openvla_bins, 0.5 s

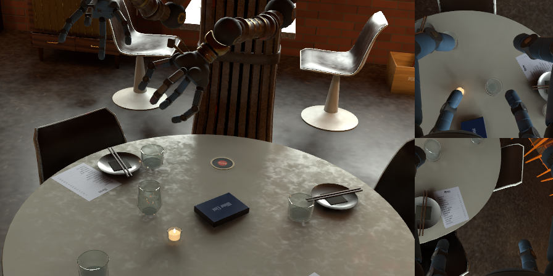R -370 -326 1882, -6 94 -34, -100 -5 5, 195, tips 0 -110 179, 109 0 179, 0 109 179, -109 0 179. L -137 -105 1658, -70 72 3, -71 -69 12, 116, tips 0 68 179, 67 0 179, 0 -67 179, -67 0 179. Camera 1852, 5 -88 -48

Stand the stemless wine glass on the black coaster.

126 157 144 128 128 128 255 128 128 128 128 128 128 128 128 128 128 128 128 126 158 144 128 128 128 151 128 128 128 128 128 128 128 128 128 128 128 128
